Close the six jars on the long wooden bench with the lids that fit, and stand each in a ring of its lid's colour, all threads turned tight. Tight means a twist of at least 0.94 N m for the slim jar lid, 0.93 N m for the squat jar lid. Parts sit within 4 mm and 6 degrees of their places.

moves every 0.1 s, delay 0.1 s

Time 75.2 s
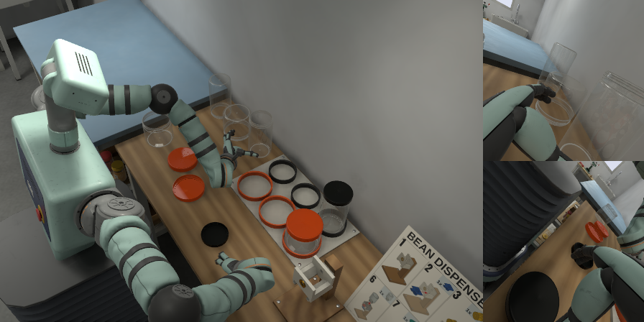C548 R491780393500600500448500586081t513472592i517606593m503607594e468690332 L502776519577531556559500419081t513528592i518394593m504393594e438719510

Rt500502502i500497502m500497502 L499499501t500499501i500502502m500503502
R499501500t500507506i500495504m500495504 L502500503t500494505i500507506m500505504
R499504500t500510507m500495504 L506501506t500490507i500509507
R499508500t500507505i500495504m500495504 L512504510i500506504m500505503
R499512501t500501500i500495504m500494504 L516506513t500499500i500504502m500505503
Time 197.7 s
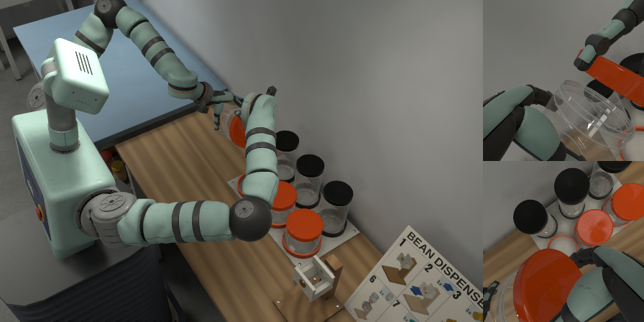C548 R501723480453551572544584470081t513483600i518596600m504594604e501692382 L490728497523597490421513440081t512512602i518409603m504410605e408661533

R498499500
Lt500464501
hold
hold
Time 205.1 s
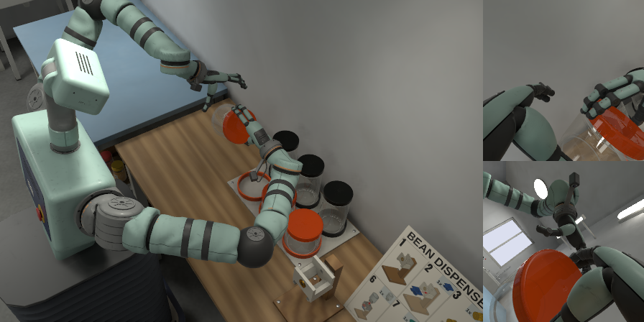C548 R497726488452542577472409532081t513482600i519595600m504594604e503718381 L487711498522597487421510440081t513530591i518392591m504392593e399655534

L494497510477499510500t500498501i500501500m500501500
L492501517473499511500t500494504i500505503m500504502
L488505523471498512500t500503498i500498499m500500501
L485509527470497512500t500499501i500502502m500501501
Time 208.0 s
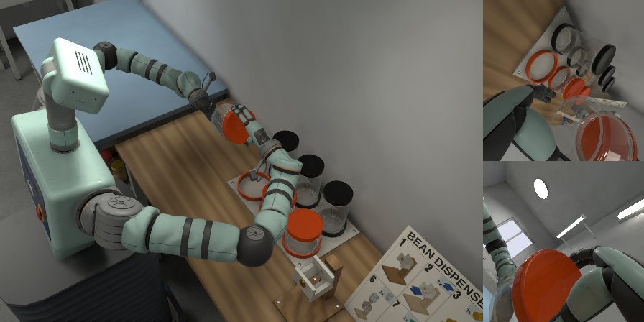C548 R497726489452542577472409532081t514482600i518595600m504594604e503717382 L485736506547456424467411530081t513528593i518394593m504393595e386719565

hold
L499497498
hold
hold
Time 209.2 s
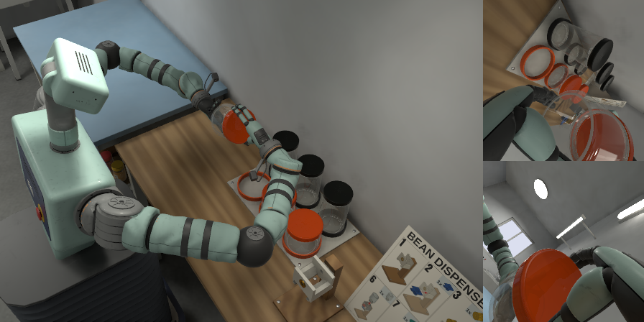C548 R497726489452542577472409532081t514482600i518595600m504594604e503717381 L487734503548456424467411530081t513522597i518401598m504403601e388718564

Lt500495503
Lt500496502m500500499
Lt500497502
Lt500498501
Lt500498501
Lt500496501i500504502m500503501
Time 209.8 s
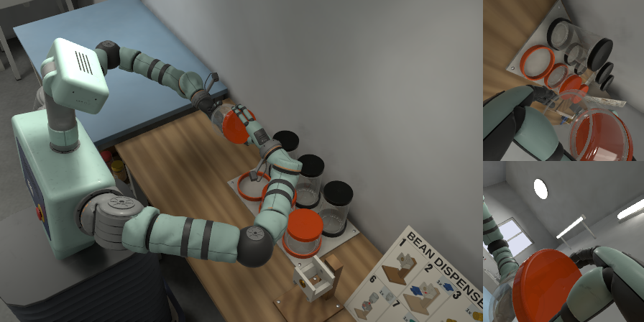C548 R497726489452542577472409532081t514482600i518595600m504594604e503717381 L487734503548456424467411530081t513516600i518400597m504402601e388718564

Lt500480505i500515505m500509502
Lt501464505i499525507m500515503
R499499500499501501500 Lt502459503i499527506m500517502
R499499500494505509500
R498499499489510518500 Li499525505m500516502
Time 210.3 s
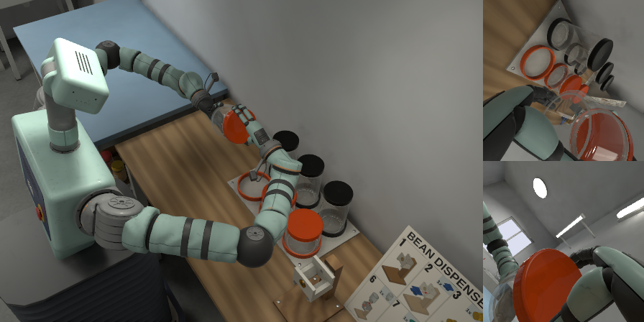C548 R497727489452542577475409534081t513482600i518595600m504594604e503717381 L487734503548456424467411530081t514510602i518405599m503405601e388718564

R498499499483516527500 Lt499463501m501516502
R499499499479520534500
R499499499478521536500
R499499499477522537500
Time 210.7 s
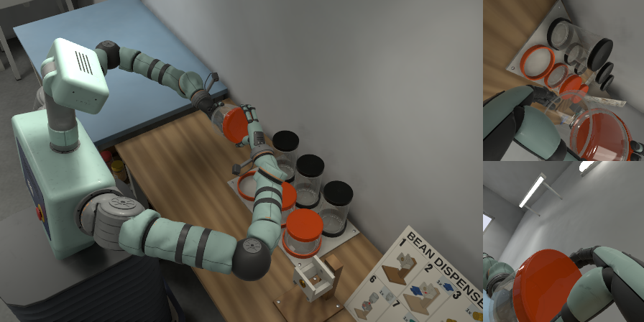C548 R497727488453542577533427560081t512482600i519595600m504594604e500715370 L487734503548456424467411530081t515510602i518405600m503406602e388718564

R497500500477522537500 Lt497462501
R497501499477521537500e495537497
R498500498477521537500
R498499500477522537500 L500498499
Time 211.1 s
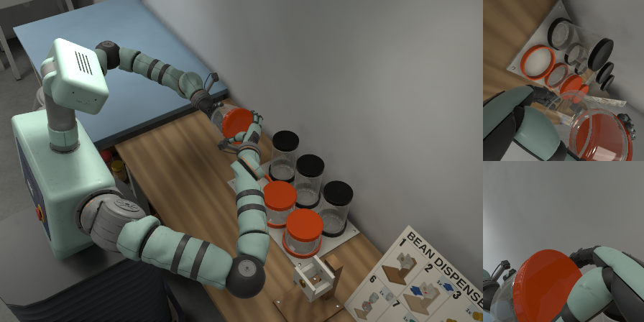C548 R497728488453543577576475560081t512482600i519595600m504594604e498724367 L487735503548456424467411531081t514510602i518405600m503405601e388718564

R498498501477522537500
R497498501476522537500
R497498502476522537500t501533505 Lt498463500m502517502
R497498502477521536500
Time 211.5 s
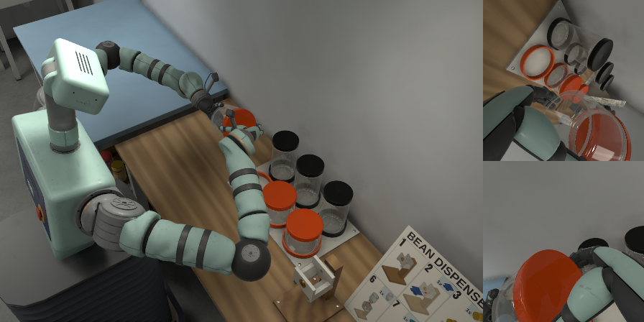C548 R496728488454544577587540529081t511482600i519595600m504594604e501718373 L487734503548456424467411531081t513509603i518405599m503405601e388718564

R497497502478519534500
R497497502480517530500t502533505i497464504
R498497502485513523500
R498497502491509516500 Lt496464500
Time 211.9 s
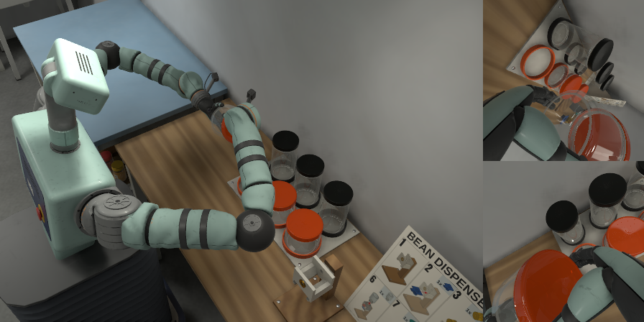C548 R496727488454546576560579489081t509483600i519595600m505594604e503705383 L487734503548456424467411531081t515509603i517404599m502405601e387718564

R498497502495505509500
R499498502t508532506i496464505m498474502 Lt491464500i502526506
hold
Rt511533506 Lt489464500m505518503
R498498502499501503500
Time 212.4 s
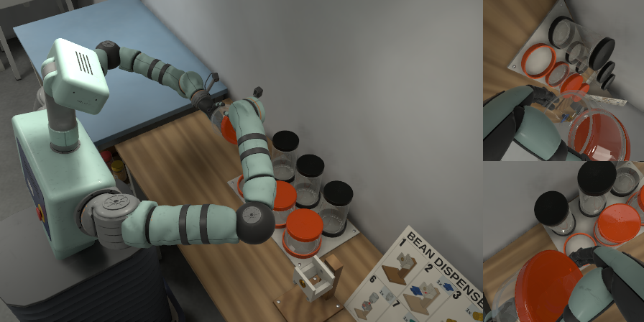C548 R496727488453546576552584481081t506483599i520595600m505595604e503702386 L487734503547456424468411532081t517509603i516404599m501405601e388718564

R498499502496504508500t512533506i495464505 Lt488464500
R498500502493507512500
R498500502495506509500t513533505m498474501 Lt488464499m505518502
hold
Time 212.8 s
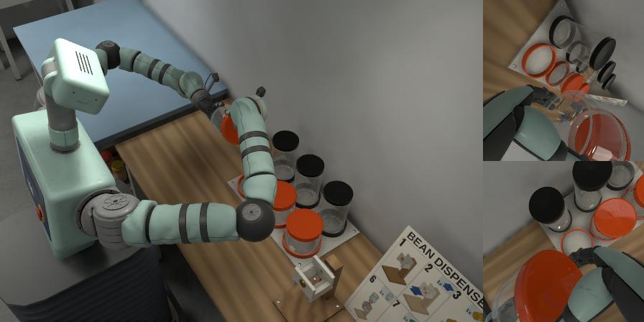C548 R495727488453546575544586475081t507483599i520595600m505595604e503701388 L487735503548456424469411532081t516510603i516404599m502405602e388718564

Rt515534505m497474501 Lt486464499i503526505
hold
R499500502499501502500 Lt485464499i503526506
R499499501502498498500t515534505i494464505
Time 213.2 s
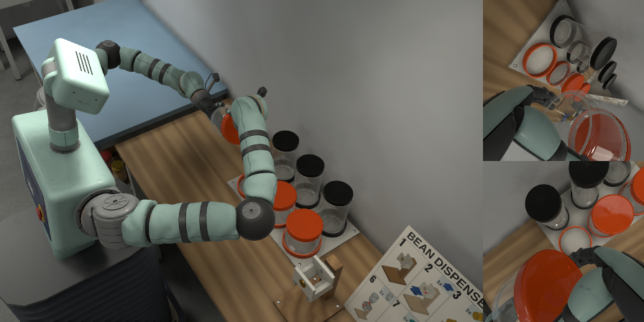C548 R495727488454546576543586474081t509483600i520596600m505595604e503700388 L487735503548456424470410533081t516509603i516404599m502405602e388718564

R500499500505495493500 Lt484464499m506519502
R500499500506495490500
R500499500506495491500
R500499501504497495500t510534505i497465505m500476502
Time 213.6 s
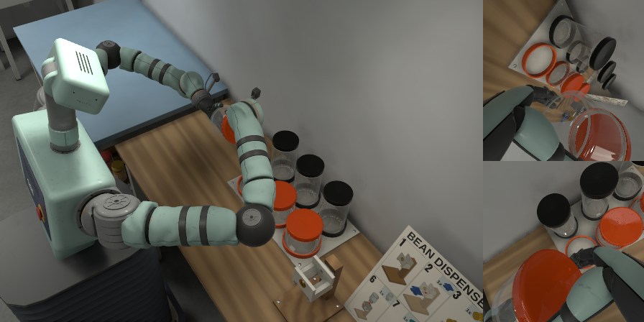C548 R495727487454546576557581486081t516482600i516596600m502594604e503702385 L487734503547456424469411532081t509509603i519404600m505404602e388718564

Lt494465500m502520502
hold
Rt504534505i499465505m501477501 Lt497465500i499525505
R501498501498501501500 L501499498500498497500
R508493501491500498500t502533505 L509500494494497494500t498465500i498525505m501520502
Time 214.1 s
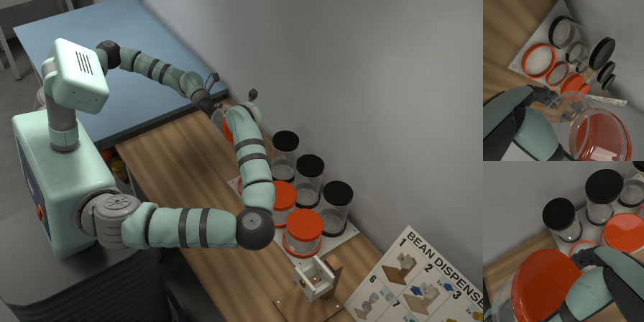C548 R496727487453546576560579490081t519482600i516595600m502593604e503704384 L487734503548456424469411532081t508509602i520405600m505404602e388718564

R517488501483498495500 L518501490486495491500
R525485502477496493500t500533505i499465505m502477501 L526502486478494489500e520561476
R529482503472495490500 L532503482473493488500t498466500
R530482504470495488500t499533505 L535502480471492487500
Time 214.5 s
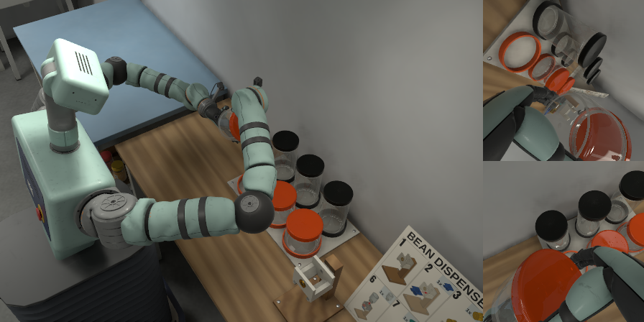C548 R503724486455564562567570476081t519482600i516595600m502593604e503695392 L494735500545437437459423548081t509509603i519404599m505404602e393734559

R528484505470495488500t498533505 L534501480472491487500t499466500i498526505
R523486504474496489500 L530499481475492489500
R517489503480497491500t497533505i500465505 L523499484480494492500t500466500m501521502
R509494502489499495500 L513499490489496496500
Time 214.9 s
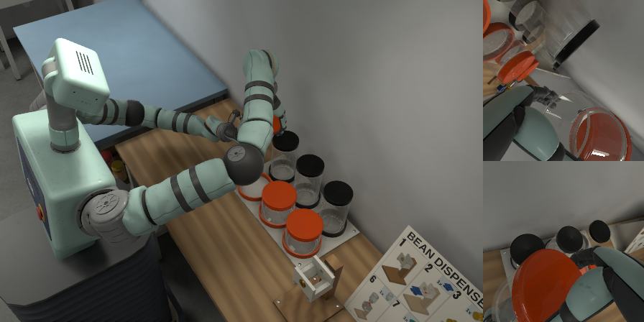C548 R516718487465590524580543458081t517482600i516596600m502593604e496682413 L509735494536410474442457569081t510509603i519404599m505404602e405760534

R503497501496500498500t496533505m502476501 L504499496496497499500
Lt501466501
hold
Lt501475503i498519505m500516503
